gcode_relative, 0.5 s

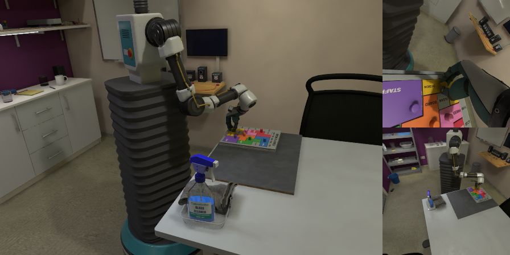R 378 -194 45, 5 2 -100, 2 100 2, 7, tips 15 34 124, 24 58 125, 7 55 125, -10 43 56, -22 42 51. Base. Camera -603 -1260 664, 51 77 -38, 82 -57 -5

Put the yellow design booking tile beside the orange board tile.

G91 G1 X-0.6 Y-0.5 Z0.4 A0.0 B0.0 C0.0 S22.7
M100 (thumb) 0.0 -8.2 0.3
M100 (index) 0.0 8.0 0.1
M100 (middle) -0.1 13.5 0.4
M100 (ring) 0.1 -1.3 4.1
M100 (little) -0.4 -1.0 3.1
